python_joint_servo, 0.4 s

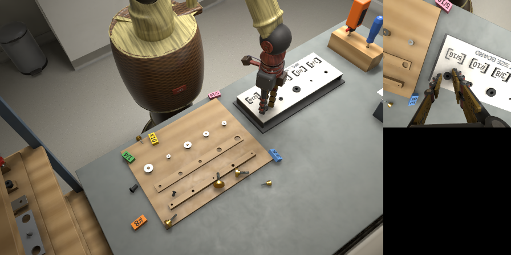R joints -22 19 26 104 1 31 -9, 511 193 67, 0 1 -100, -51 86 1, 30. Torso joints 256. Base. Camera 1026 -256 891, -55 19 -81, 45 89 -9
arm.servo_j([-0.376, 0.338, 0.445, 1.810, 0.012, 0.543, -0.165])
arm.gripper.move(0.030)
torso.move(0.256)
base.move(0.000, 0.000, 0.000)

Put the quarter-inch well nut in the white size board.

arm.servo_j([-0.378, 0.328, 0.440, 1.813, 0.012, 0.555, -0.163])
